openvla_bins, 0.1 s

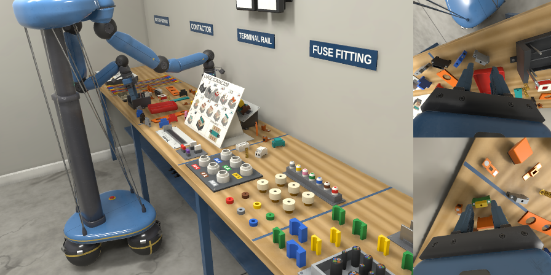R 28 -282 2449, 8 92 38, -32 38 -87, 40. L -436 -247 2401, 27 90 33, 8 -36 93, 39. Base. Camera 1623, -8 -92 -38

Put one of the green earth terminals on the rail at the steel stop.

128 128 128 128 128 128 108 130 131 129 132 138 135 109 128 128 128
